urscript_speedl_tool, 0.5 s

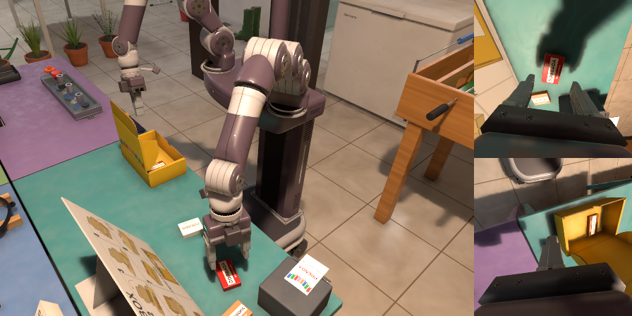R -328 649 1094, 15 94 -31, 58 -34 -75, 0. L -6 688 518, 4 99 -10, 92 0 38, 71. Base. Camera 765, 1 61 79, 100 -2 0

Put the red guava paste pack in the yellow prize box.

speedl(in_tool([0.000, 0.000, 0.000, 0.00, 0.00, 0.00]), a=5) # right
rq_move(255) # right
speedl(in_tool([0.011, -0.006, 0.104, 0.00, 0.00, 0.00]), a=5) # left
rq_move(63) # left
set_base([0.000, 0.000, 0.000])
